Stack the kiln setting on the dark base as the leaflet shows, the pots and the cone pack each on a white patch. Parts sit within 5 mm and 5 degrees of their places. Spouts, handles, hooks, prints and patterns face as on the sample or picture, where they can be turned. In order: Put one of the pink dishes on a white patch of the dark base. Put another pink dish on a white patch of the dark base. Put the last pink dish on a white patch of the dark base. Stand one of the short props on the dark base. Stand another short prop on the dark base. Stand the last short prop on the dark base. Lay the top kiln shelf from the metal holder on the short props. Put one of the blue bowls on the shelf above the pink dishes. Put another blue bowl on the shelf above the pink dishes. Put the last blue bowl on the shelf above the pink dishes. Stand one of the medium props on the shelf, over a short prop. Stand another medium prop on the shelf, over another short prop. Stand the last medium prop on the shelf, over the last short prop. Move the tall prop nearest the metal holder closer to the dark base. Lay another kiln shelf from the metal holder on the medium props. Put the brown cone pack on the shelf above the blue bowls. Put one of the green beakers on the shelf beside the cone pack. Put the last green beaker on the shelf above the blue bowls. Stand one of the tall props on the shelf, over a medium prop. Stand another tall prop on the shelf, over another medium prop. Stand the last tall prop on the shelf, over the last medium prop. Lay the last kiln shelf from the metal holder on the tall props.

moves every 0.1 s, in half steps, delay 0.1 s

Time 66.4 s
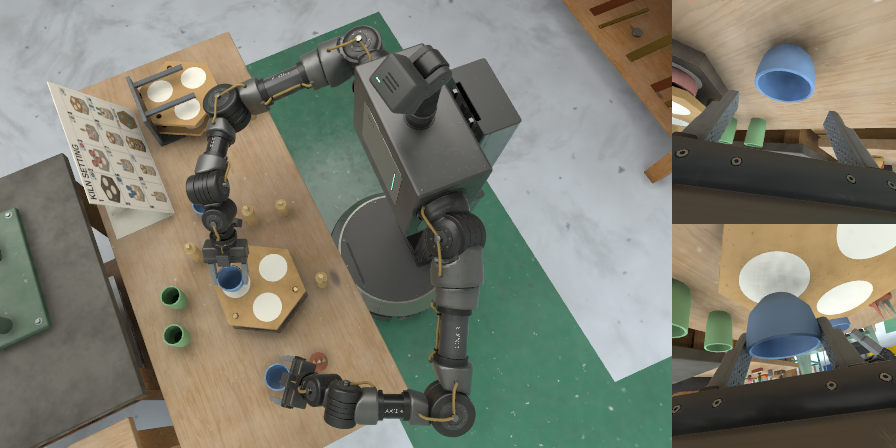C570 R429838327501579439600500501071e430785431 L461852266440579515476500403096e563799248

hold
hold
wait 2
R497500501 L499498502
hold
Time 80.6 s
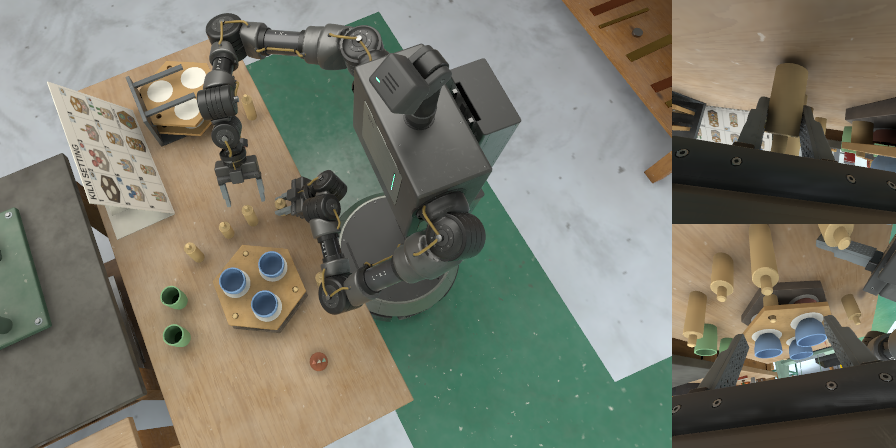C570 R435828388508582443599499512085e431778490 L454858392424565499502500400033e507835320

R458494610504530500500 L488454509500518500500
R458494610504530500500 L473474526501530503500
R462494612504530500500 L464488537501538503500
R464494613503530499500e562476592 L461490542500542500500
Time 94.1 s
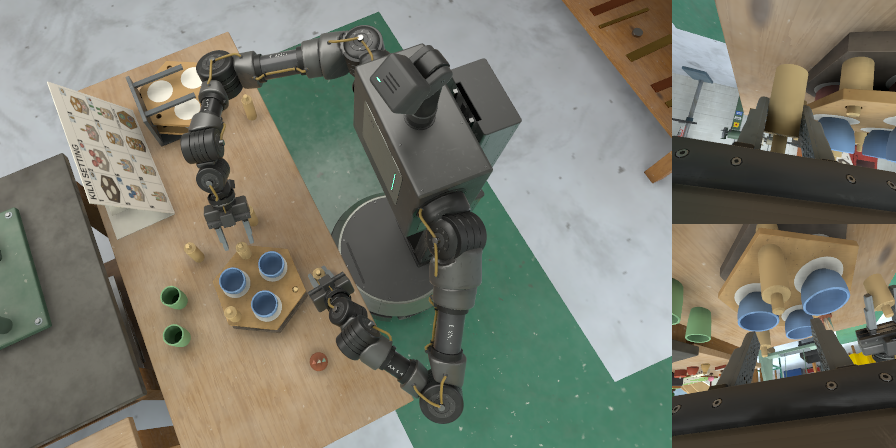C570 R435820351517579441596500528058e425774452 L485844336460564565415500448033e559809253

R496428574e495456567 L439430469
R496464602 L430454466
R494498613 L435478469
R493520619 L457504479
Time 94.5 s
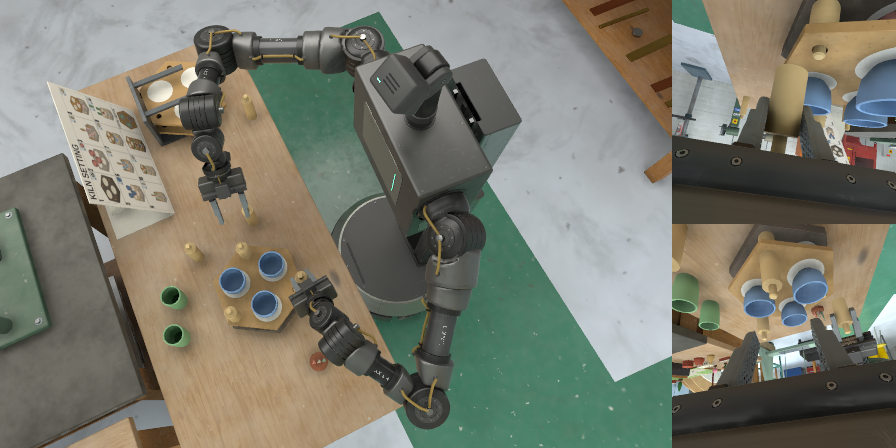C570 R434811369517579441596500528058e425770470 L472833330461564566414500449033e549804252

R494526617500500500500 L481520489
R496528616 L498518496
R498528615
R496528616
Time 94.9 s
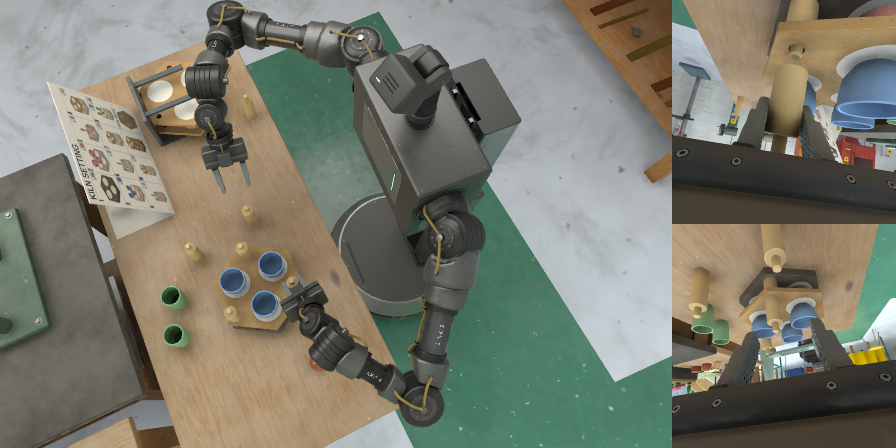C570 R433816393517579441596501528058e432773493 L470836328461564566414500448033e548805253

R494528617
R495528615e560492603
R494526613e562490592 L500500500
R495528615
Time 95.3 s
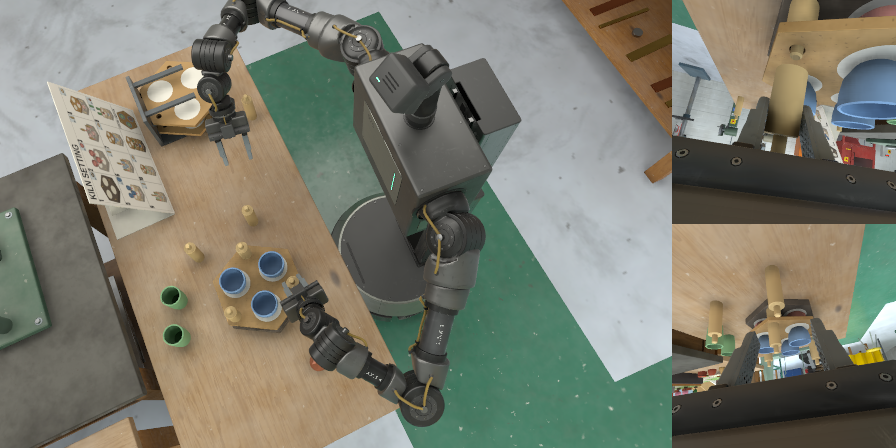C570 R432822416517579441596501528058e444773514 L470836328461564566414500448033e549805253

R495528615
R495528615
R495528615
R495528615
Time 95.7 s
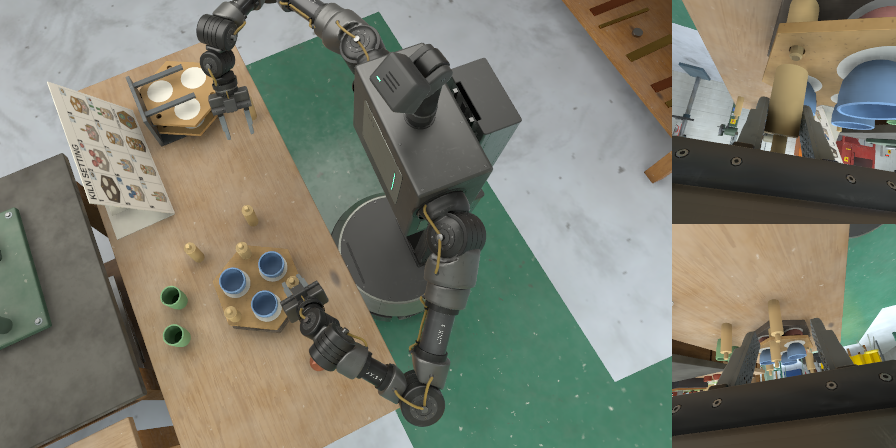C570 R431827440517579441596500528058e458771529 L470837328461564566414500448033e549805253

R493526614
R493526614
R494526613
R495526611
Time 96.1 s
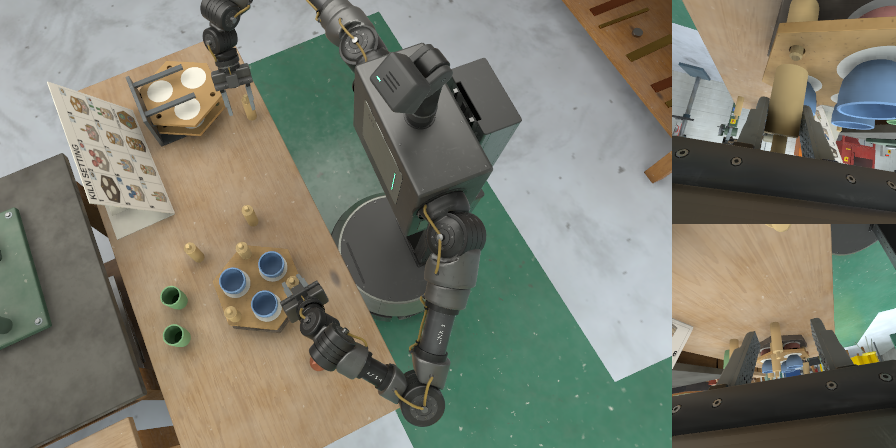C570 R429833463517579441596501528058e469767538 L470836328460564566414500448033e549805253

R496524602
R495520579
R497514552
R498506527
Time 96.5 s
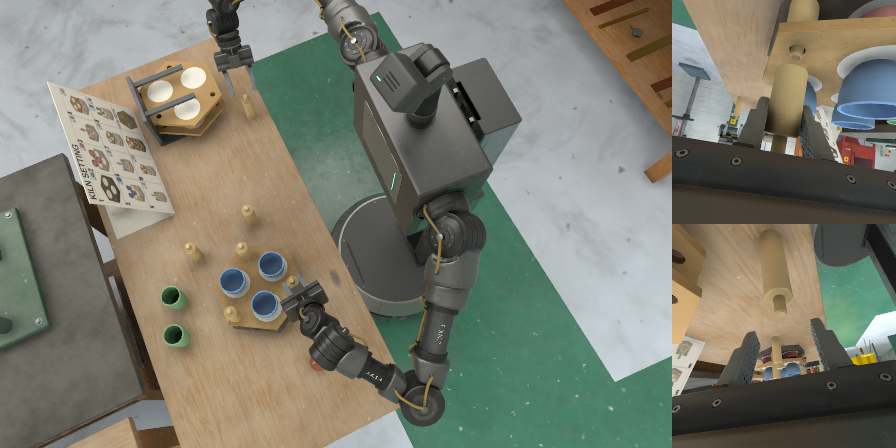C570 R428837480517579441596500528058e474765541 L470836329460564566414500448033e549805253

R499502509
hold
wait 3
R501500498
hold
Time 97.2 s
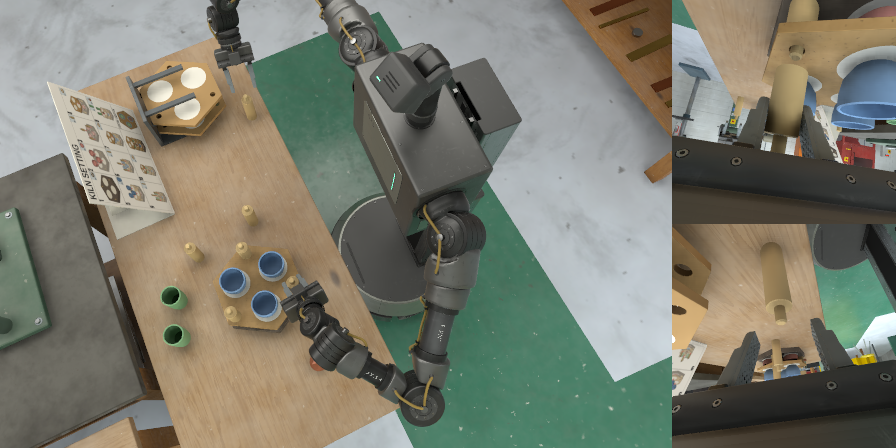C570 R428837481517579441596500528058e474765541 L470836328461564566414500448033e549805253

hold
hold
R501512498 L500506500
R501526494 L499514497
R501548487500502500500 L499522497
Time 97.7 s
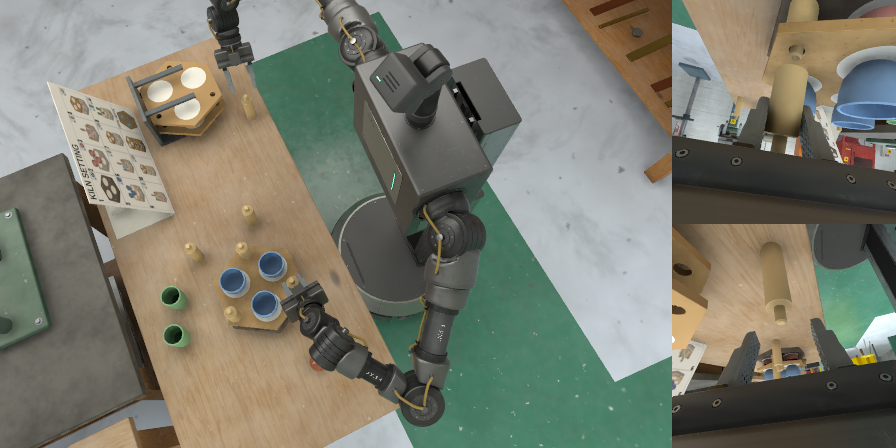C570 R429839480517579441596500528058e474766540 L470837328461564566414500448033e549806253

R500562484 L498526499
R503568483 L500526500
R505562484500500500500 L502520501500500500514
R504548489 L500510500
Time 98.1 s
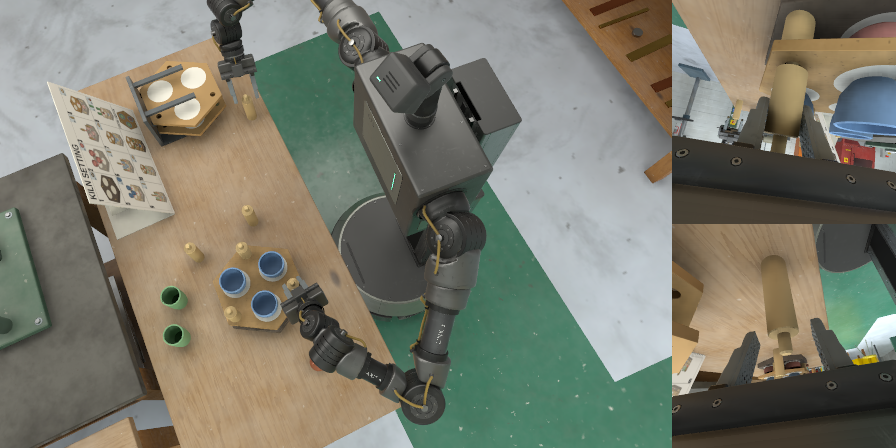C570 R429851477517579441596500527058e471770538 L469842328461564566414500448033e550808254

R502530492500500500460 L500502500
R500514496500500500460
R501506498500500500460
R500502500500500500460
